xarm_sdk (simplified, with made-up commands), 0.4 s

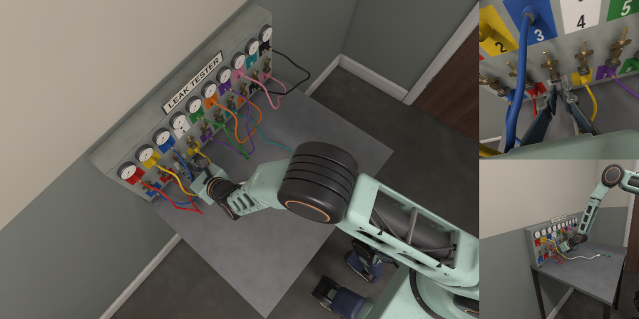R 721 146 68, 84 -1 -54, -1 -100 0, 13. Base. Camera 319 223 938, 30 -21 -93, -75 -65 -10
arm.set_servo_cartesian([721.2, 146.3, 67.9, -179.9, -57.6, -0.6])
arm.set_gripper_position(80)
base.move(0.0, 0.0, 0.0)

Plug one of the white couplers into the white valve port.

arm.set_servo_cartesian([732.7, 146.2, 71.9, -180.5, -58.7, -0.1])
arm.set_gripper_position(0)
